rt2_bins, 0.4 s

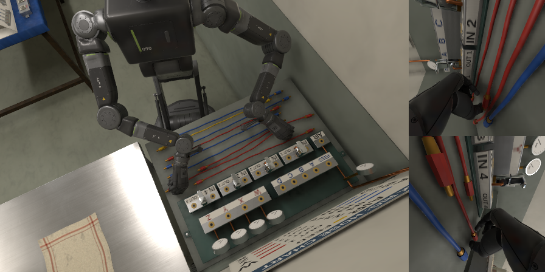R 549 -43 11, 24 -68 -69, 95 32 0, 14, tips 14 26 124, 15 67 124, 6 44 73, -10 40 64, -22 39 58. L 362 505 12, -23 68 -69, -95 -32 0, 10, tips 15 -30 124, 15 -65 126, 6 -43 74, -10 -40 66, -21 -39 59. Base. Camera 759 140 1076, -38 -1 -93, 13 99 -7

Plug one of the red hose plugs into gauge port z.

0 128 128 128 128 128 128 246 125 140 125 130 120 126 128 128 128 128 128 129 128 128 128 128 128 128 128 128 128 220 128 128 128 128 128 128 128 128 128 128 128 128 128 128 128 128 128 128
